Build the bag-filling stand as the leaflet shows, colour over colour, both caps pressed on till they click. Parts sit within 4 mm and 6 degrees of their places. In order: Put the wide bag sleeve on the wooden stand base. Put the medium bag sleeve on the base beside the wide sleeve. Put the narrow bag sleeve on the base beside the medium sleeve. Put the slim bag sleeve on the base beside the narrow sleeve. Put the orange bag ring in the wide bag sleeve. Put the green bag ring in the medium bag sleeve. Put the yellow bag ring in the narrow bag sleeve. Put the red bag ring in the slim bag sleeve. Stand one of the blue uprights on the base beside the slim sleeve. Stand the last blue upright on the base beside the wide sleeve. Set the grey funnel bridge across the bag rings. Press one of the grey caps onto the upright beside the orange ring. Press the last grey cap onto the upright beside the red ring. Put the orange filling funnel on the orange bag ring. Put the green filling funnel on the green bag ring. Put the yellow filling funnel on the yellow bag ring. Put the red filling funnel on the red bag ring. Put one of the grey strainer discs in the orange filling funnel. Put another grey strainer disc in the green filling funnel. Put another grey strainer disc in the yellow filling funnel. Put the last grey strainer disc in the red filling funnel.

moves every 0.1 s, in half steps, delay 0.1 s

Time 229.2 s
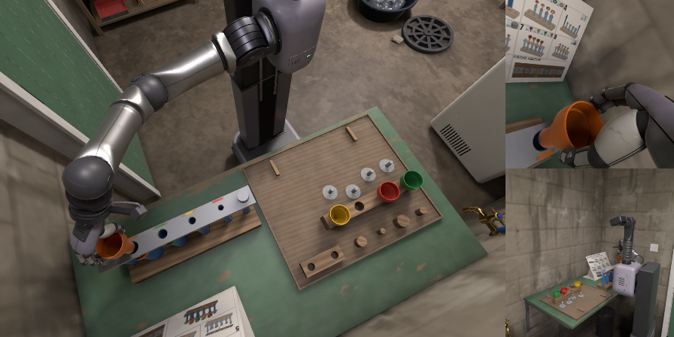C569 R420642262500600500445500417051t512507605i520571605m505571605r492536547e433630350

hold
R502500502
R501504504
R501508504
R499512504500500498500
R498512502
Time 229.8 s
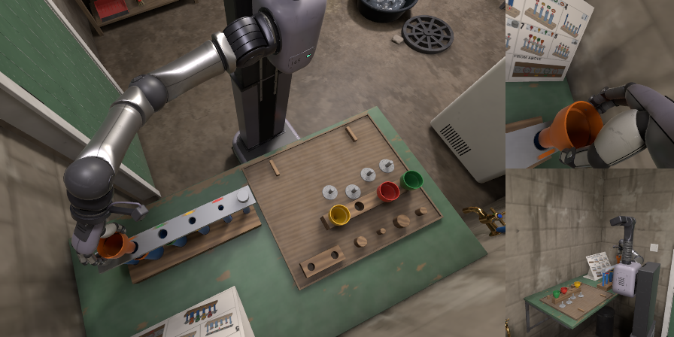C569 R420643262500600500445500417051t512507605i520571605m505571605r492536547e433631350

R498512502
R500512502
R503514503t500518498i499490500
R502514502
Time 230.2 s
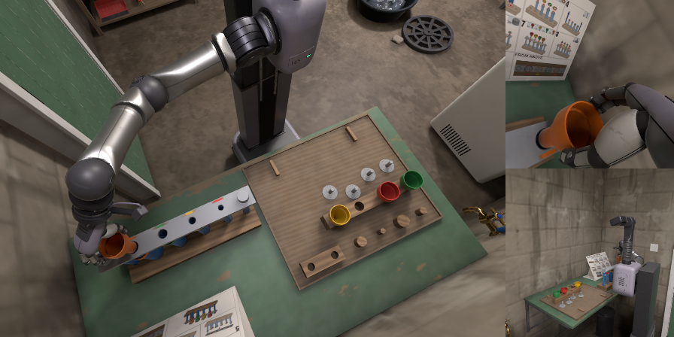C569 R420646262501600499445500417051t512507605i520571605m505571605r492536547e433632351

R502514502
R502512502
R502512502
R502512502
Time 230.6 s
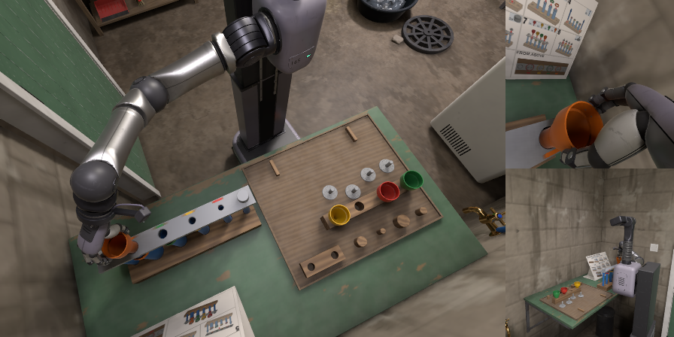C569 R420648262501600500445500417051t512508605i520572606m505571605r492536547e433634352

R502514502
R502514502
R502512502
R502512502
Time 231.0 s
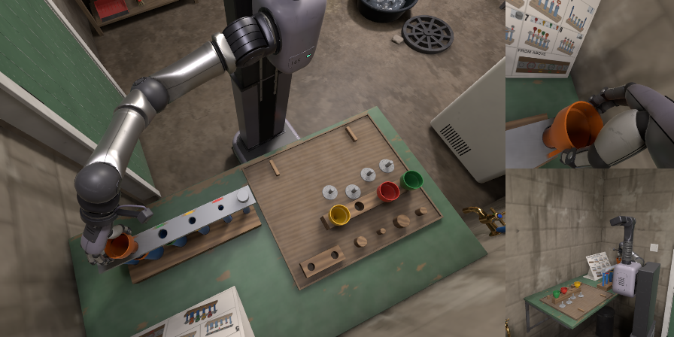C569 R420651262501600499445500417051t511508605i520572606m505571605r492536547e432635352

R502512502
R502514502
R502514502
R502514502
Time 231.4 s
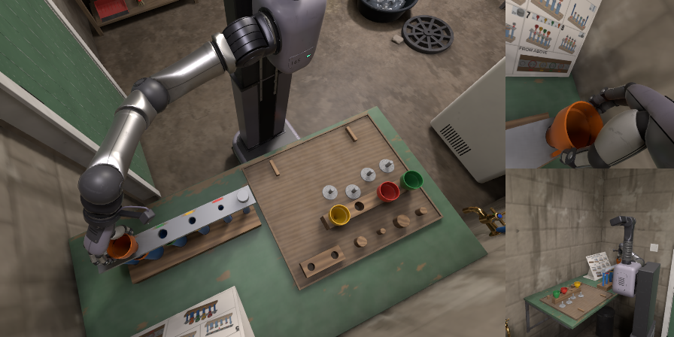C569 R420653262501600499445500417051t511508605i520572606m505571605r492536547e432636353

R502512502
R502512502
R502512502
R502510502
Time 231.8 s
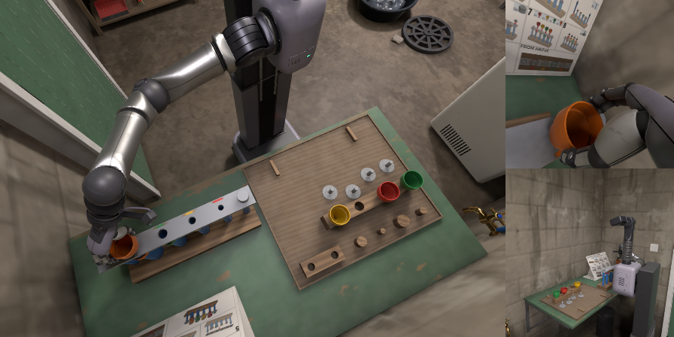C569 R420655262501600499445500417051t511508605i520572606m505571605r492536547e432637353

Rt502518498i499490499
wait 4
R500502502
hold
hold
hold
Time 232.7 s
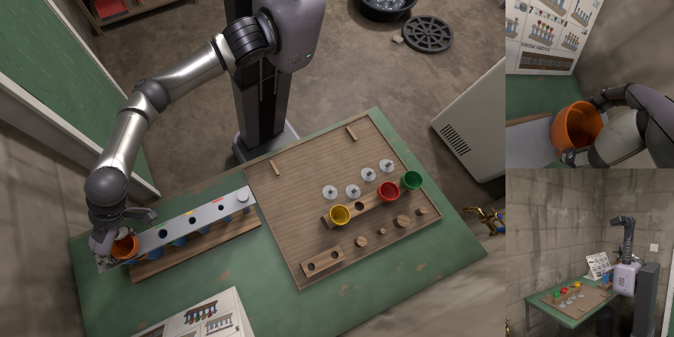C569 R420656262501600499445500416051t512508605i520572605m505571605r492536547e432638354

R502500500502502500500t502514499i499493500m500494500
Rt501505500i500498500m500498500
Rt500499500i500501500m500501500
R502498502500500500500t500498500i500502500m500502500
Rt500497500i500503500m500503500
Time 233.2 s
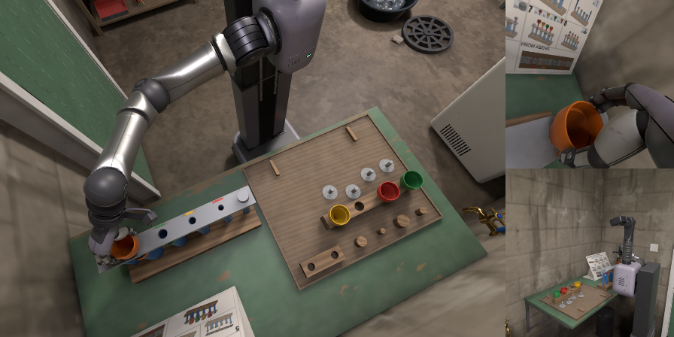C569 R420656262501600500444501417053t512506605i521573605m505572606r492536547e432638353

R502498502t500496500i500504500m500504500
Rt500492500i500507500m500508500r500499504
hold
Ri499504500r500499504
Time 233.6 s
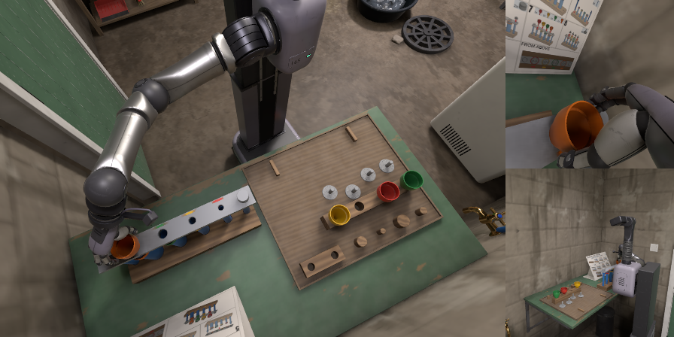C569 R420657262501600500444500417063t512502605i521577605m505577606r492536547e432638353

Rr500499505
hold
R502496502r500499504
hold
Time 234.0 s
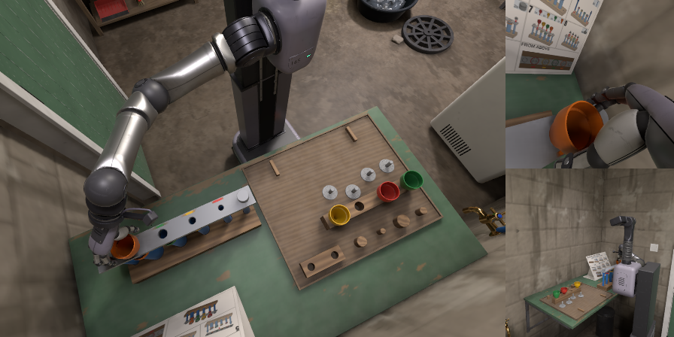C569 R420657262501600500444500417072t512497605i520581605m505581606r492534553e432638353

hold
R502474502
R507452503498498500500
R524438507498492500500
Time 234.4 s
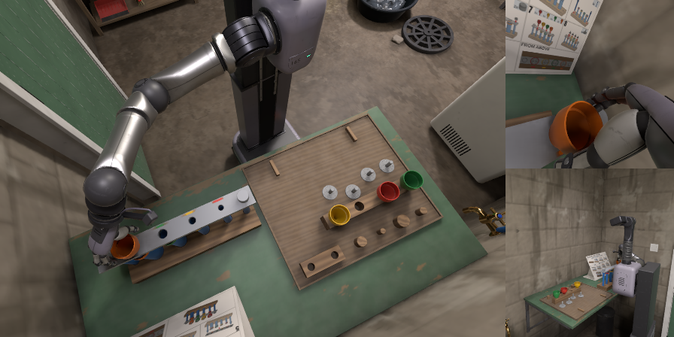C569 R420656262501600500444500417072t512497605i520581605m505582606r492534555e432637353

R550442514498488500500
R585462522500480502500
R613484531500474502500
R630500535500470500500
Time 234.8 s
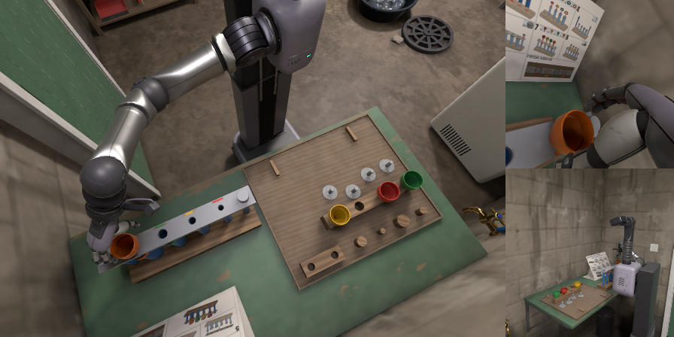C569 R426647264501600499450499414072t512497605i520581605m505582606r492534556e432636353

R639510537500468500500
R643514538502466500500
R643516538502466500500
R643516538502466500500
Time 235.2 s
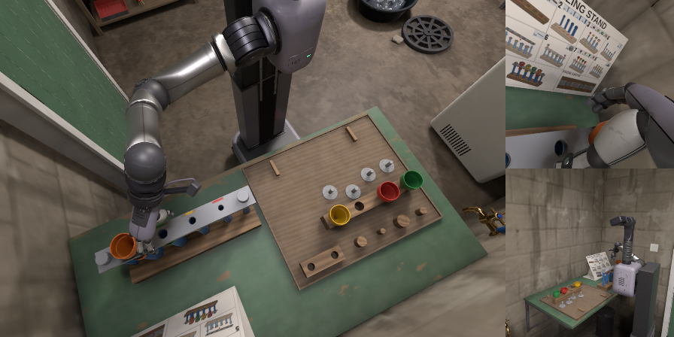C569 R448648269500600499465499406072t512497605i520581605m505582606r492534556e432639354

R643518538502466500500
R643516538500466500500
R643518538502468498500
R643516538502468498500
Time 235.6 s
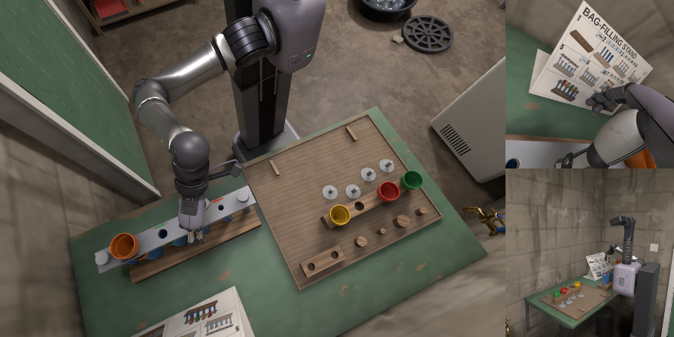C569 R471650275499600499484499401072t512497605i520581605m505582606r492534556e432637353

R643518538502468498500
R643518536500466500500
R641522537500466500500
R641526537502466500500
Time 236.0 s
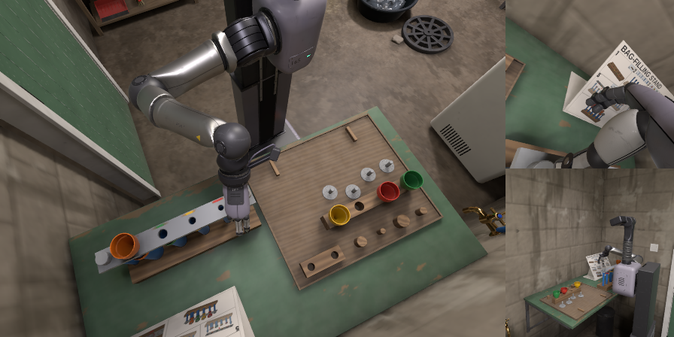C569 R494653281500600499502499400072t512497605i520581605m505582606r492534556e435629348

R641528537502468498500
R641530537502468498500e563432449
R641530537500468498500
R641530537500466498500
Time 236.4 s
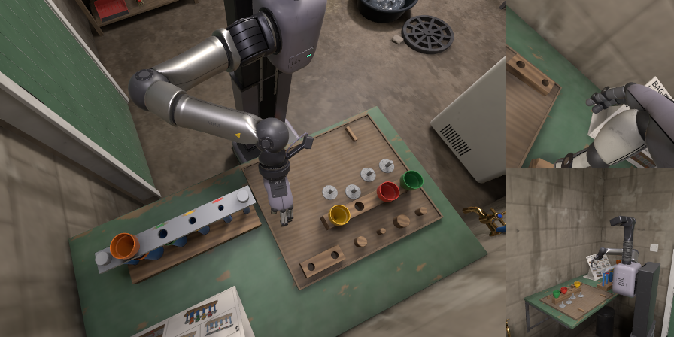C569 R520658288500600500522500403072t512497605i520581605m505582606r492534556e446613339

R641530537500466498500
R641530537500466500500
R641530537500468500500
R641530537500468498500e613476457
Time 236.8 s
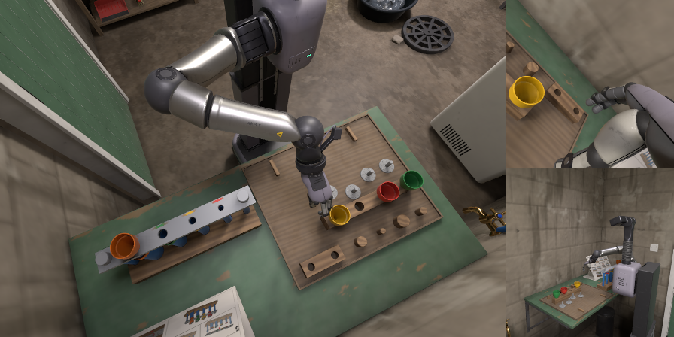C569 R539663293499600500538500408072t512497605i520581605m505582606r492534556e458606333

R641530537502468498500e617488462
R641530537500466498500e618496468
R641530537500466498500e622502476
R643530536500468498500e623508481
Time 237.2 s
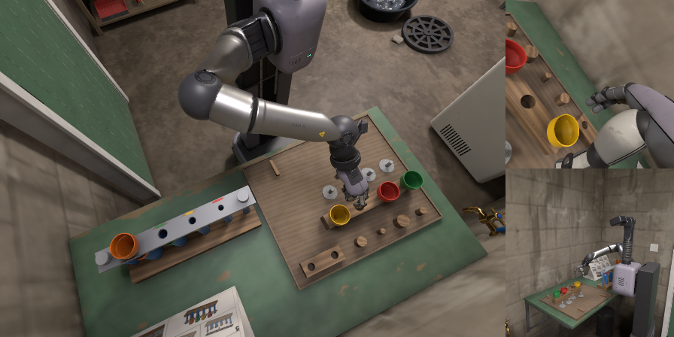C569 R562668298499600500554501416072t512497605i520581605m505582606r492534556e477603326

R643528536500468498500e622516488
R643528536500468498500e622524494
R641528537500466498500e621532500
R641528537500466498500e619536509
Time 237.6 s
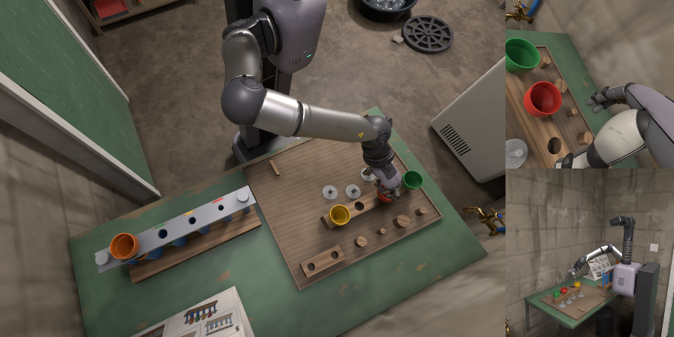C569 R585673304499600500569501427072t512497605i520581605m505582606r492534556e497604324

R637528536500468498500e616542516
R621526531500472498500e602544519
R600528525500478498500e582544519
R572530519500484498500
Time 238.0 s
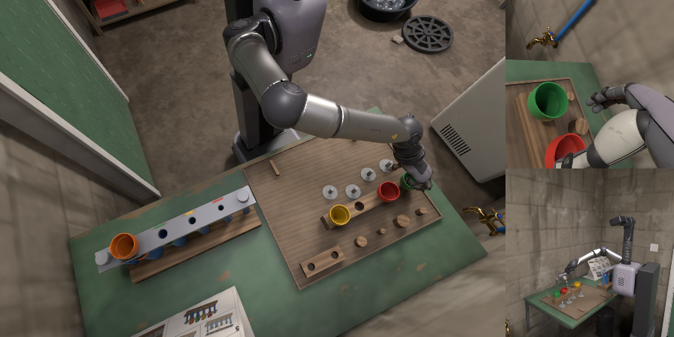C569 R607678310499600501581501441072t512497605i520581605m505582606r492534556e516611326

R548532514498488498500
R528524508
hold
hold
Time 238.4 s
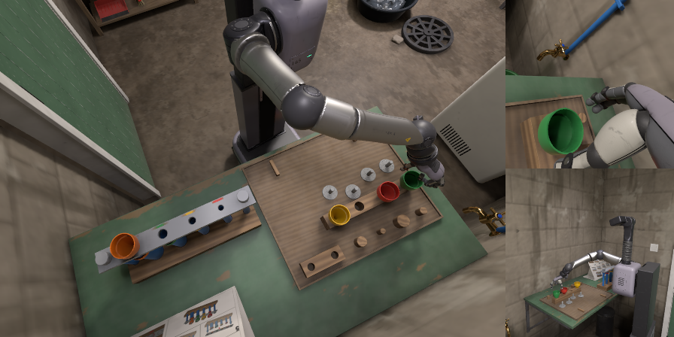C569 R616683312499600500585501447072t512497605i520581605m505582606r492534556e525616328

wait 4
R498498502
R497498503
hold
hold
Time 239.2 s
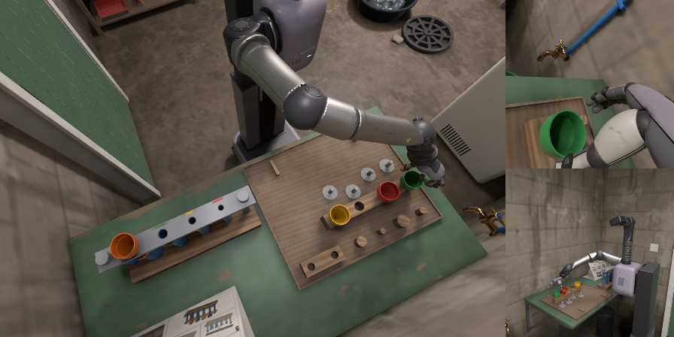C569 R617684312500600500585500448072t512497605i520581605m505582606r492534556e525617328

hold
R500512500502500500500
R500524498
R500534498
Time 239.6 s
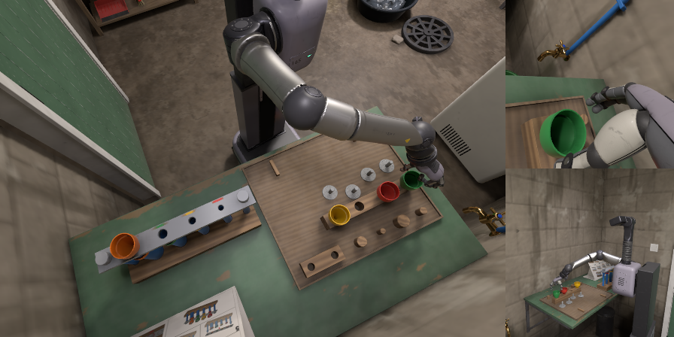C569 R617684312500600500585500448072t512497605i520581605m505582606r492534556e525617328

R500534500
R500534502
R501530504
R500520502
